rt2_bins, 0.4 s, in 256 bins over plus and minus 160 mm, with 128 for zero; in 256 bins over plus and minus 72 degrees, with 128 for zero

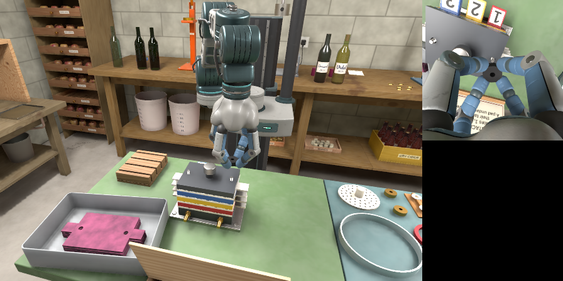R 591 14 177, -1 0 -100, 45 89 0, 23, tips 0 -22 157, 21 0 157, 0 21 157, -21 0 157. Base. Camera 1117 76 510, -86 -19 -48, -22 98 1

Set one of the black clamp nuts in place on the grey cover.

0 128 128 127 128 128 128 242 128 128 128 128 128 128 128 128 128 128 128 128 128 128 128
